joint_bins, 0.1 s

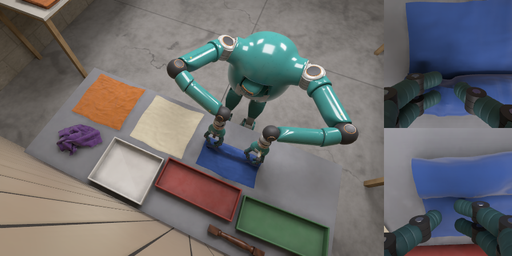R joints 117 57 -92 112 82 -72 -8, 513 -102 79, 26 0 -97, 0 100 0, 13, tips 0 -15 145, 12 14 146, -12 15 147. L joints 107 61 -81 113 -101 77 -13, 515 125 78, 26 -1 -97, -1 -100 1, 13, tips 0 15 145, 12 -15 147, -12 -15 146. Torso joints 411. Base. Camera 922 -72 1116, -39 -15 -91, -40 92 2

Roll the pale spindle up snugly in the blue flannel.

127 128 127 129 126 129 130 26 128 128 128 128 128 128 128 128 128 127 128 127 129 126 127 129 27 128 128 128 128 128 128 128 128 128 128 128 128 128
